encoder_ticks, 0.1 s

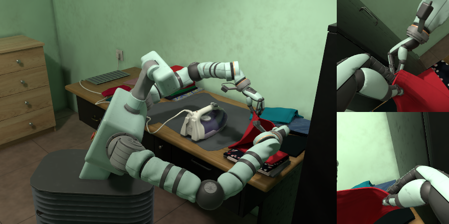R joints 91 50 -42 82 -93 33 -147, 736 -9 147, -3 91 -41, 95 15 27, 0, tips 13 35 106, 18 44 106, 3 43 106. L joints 127 58 -67 93 105 -75 55, 661 26 196, 14 -11 -98, -79 58 -18, 0, tips 12 -32 105, 18 -41 105, 3 -41 107. Torso joints 38. Camera 331 -1213 788, -2 91 -42, 100 2 -1
3087,2615,1565,2981,984,2426,375,0,13,35,106,18,44,106,3,43,106,3491,2710,1282,3110,3238,1190,2669,0,12,-32,105,18,-41,105,3,-41,107,38

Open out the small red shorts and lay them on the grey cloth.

3140,2666,1521,3021,909,2466,464,0,20,80,74,14,12,85,4,28,96,3523,2727,1248,3121,3220,1179,2758,0,20,-74,75,14,-13,87,6,-23,95,38
